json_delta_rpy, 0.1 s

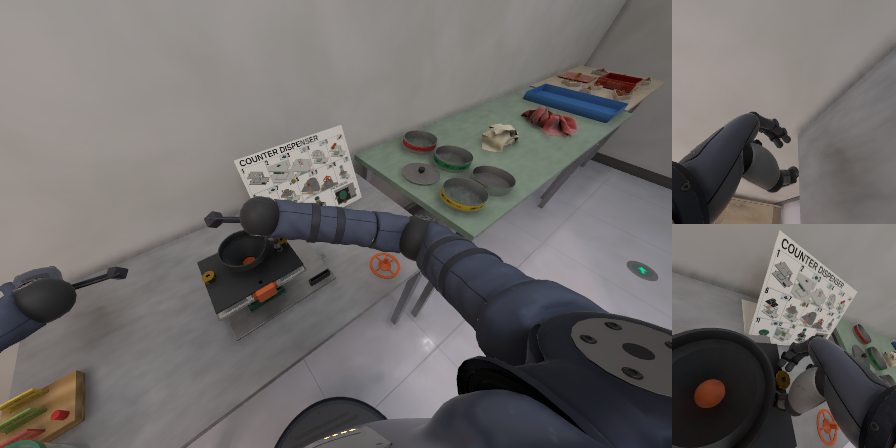R 553 -32 171, 1 -1 -100, 94 -35 1, 38, tips 15 20 124, 24 74 125, 6 74 125, -10 40 65, -22 39 59. L 577 483 151, 12 48 -87, -87 -38 -33, 38, tips 15 -20 124, 24 -73 126, 6 -73 125, -10 -40 66, -21 -39 60. Base. Head -21 47. Camera 125 -28 661, 64 -24 -73, -35 -94 0

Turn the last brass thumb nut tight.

{"right": {"position": {"x": 0.3, "y": 0.6, "z": -0.1}, "rotation": {"roll": 0.0, "pitch": 0.0, "yaw": 6.5}}, "left": {"grip": 0.39}}
